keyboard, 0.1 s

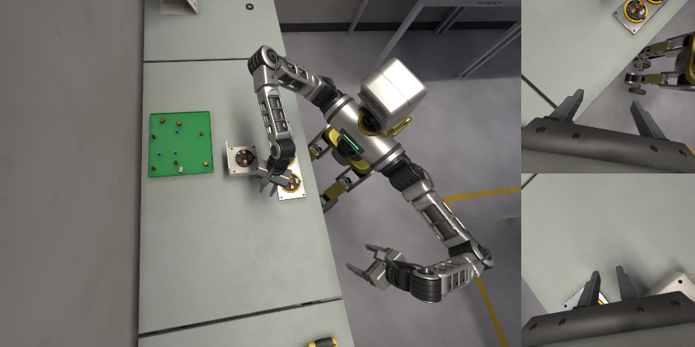R 112 840 243, -12 92 -37, -94 1 33, 29. L 404 776 12, -27 91 32, 77 0 64, 84. Base. Camera 953, 10 93 34, 99 -10 0

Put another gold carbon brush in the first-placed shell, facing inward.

R> a28 w1 e7
